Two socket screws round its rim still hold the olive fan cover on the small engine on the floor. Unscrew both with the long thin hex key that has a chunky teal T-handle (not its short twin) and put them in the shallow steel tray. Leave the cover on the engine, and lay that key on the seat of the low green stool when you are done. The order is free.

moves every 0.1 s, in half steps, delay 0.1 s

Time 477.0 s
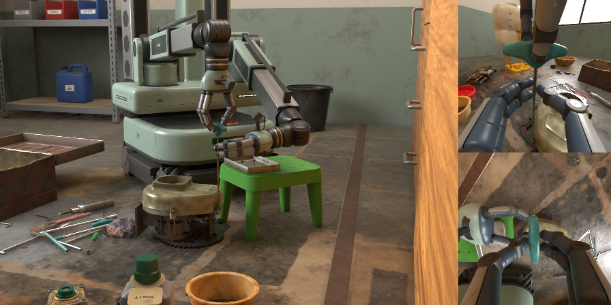C512 R491564619500600500415500447014t500483646i512515647m488514647e482505642 L493580620408511462461500592005t500511646i512490647m488490647e543566666

Rt500502499i500499500m500498499 Li500498500
Rt500511496i500495498m500495497
Rt500520492i500490496m500490495
Rt500524489i500485493m500484493
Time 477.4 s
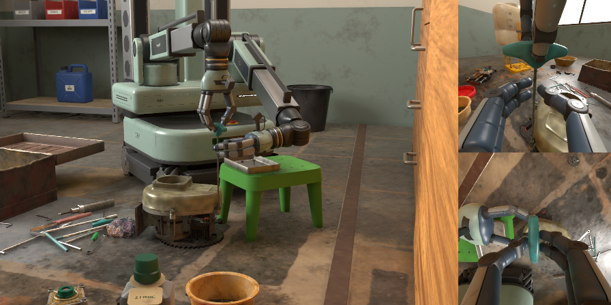C512 R491564619500600500415500447011t500485646i512514647m488513647e482505642 L493580620408511462461500592008t500513646i512488647m488488647e543566666

Rt500522489i500484493m500483493
R500498500500492500500
R500498500500478500500 L500496500
R500498500500448500500t500521490
R499496498500410500500
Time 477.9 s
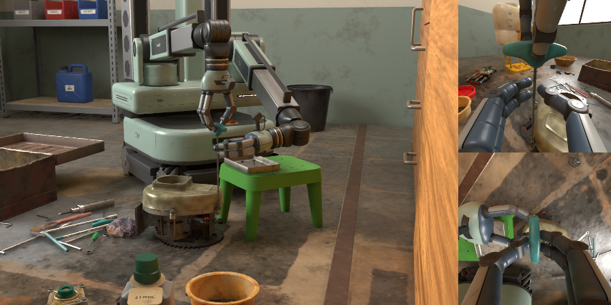C512 R491564619500600500419500441010t500486645i512514647m488513647e482505642 L493580620408511462461500592008t500513646i512488647m488488647e543565666

R499496498500380500500
R499496498500364500500
R499498498500358500500
R501498497500356500500
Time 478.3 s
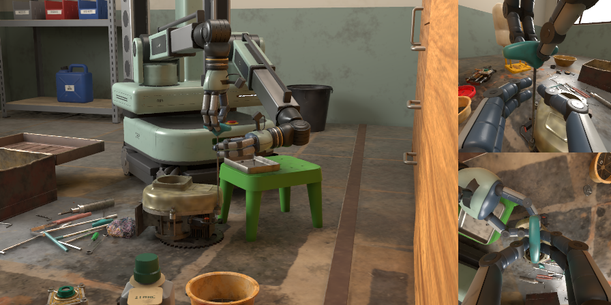C512 R491564619500600500462500407010t500486645i512514647m488513647e482505642 L493580620408511462461500592008t500513646i512488647m488488647e543565666

R501498497500354500500
R502498499500354500500
R503498501500354500500
R503498501500356500500
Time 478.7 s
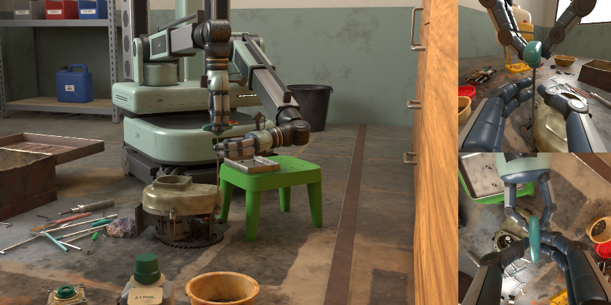C512 R491564618500600500542500409010t500486645i512514647m488513647e482505642 L493580620408511462461500592008t500513646i512488647m488488647e543565666

R503498501500356500500
R503498501500354500500
R503496503500354500500
R503496503500354500500
